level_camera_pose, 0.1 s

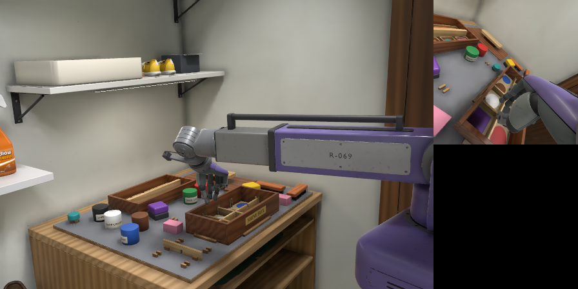R -33 419 1132, 1 100 3, 52 -4 85, 17, tips 15 31 122, 24 63 123, 6 64 123, -8 31 78, -18 32 70. Base. Camera 535, -1 22 98, 100 3 0
R492605533501600503552496585017t500500500i500500500m500500500r500500500l500500500 B500500500

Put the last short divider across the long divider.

R484604522501600502555498584017r500500499
